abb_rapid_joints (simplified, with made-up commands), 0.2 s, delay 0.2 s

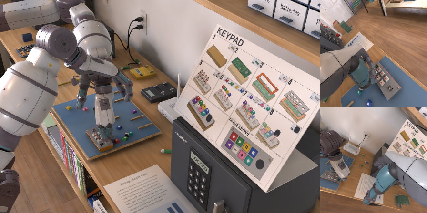R joints 12 78 68 122 88 -98 20, 497 -546 340, 0 0 -100, 100 0 0, 119, tips 21 -14 152, 30 130 154, 6 130 155. L joints 135 -6 -100 91 98 -51 0, 530 -388 69, 2 15 -99, 10 98 15, 0, tips 24 -46 133, 28 -71 135, 8 -54 93. Torso joints 278. Camera 243 -1536 1018, 34 75 -57, 92 -40 1
T_ROB_R: MoveAbsJ [11.8,77.8,68.2,121.6,88.4,-98.4,20.5], v10, fine, tool0;
T_ROB_R: g_MoveTo 119.0;
T_ROB_R: Set_thumb [21.3,-13.5,151.9];
T_ROB_R: Set_index [30.0,129.6,153.6];
T_ROB_R: Set_middle [5.7,130.2,154.5];
T_ROB_L: MoveAbsJ [134.7,-6.1,-100.3,91.2,98.2,-50.6,-0.4], v10, fine, tool0;
T_ROB_L: g_MoveTo 0.0;
T_ROB_L: Set_thumb [24.2,-46.4,133.2];
T_ROB_L: Set_index [27.5,-70.5,135.2];
T_ROB_L: Set_middle [8.4,-54.3,93.0];
Set_torso [278.1];

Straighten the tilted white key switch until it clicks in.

T_ROB_R: MoveAbsJ [11.8,77.7,68.2,121.7,88.3,-98.3,20.4], v10, fine, tool0;
T_ROB_L: MoveAbsJ [128.0,-6.5,-93.4,95.4,74.2,-68.9,44.0], v150, fine, tool0;
T_ROB_L: g_MoveTo 0.4;
T_ROB_L: Set_thumb [24.3,-46.3,133.7];
T_ROB_L: Set_index [27.7,-70.1,135.7];
T_ROB_L: Set_middle [8.4,-54.3,93.1];
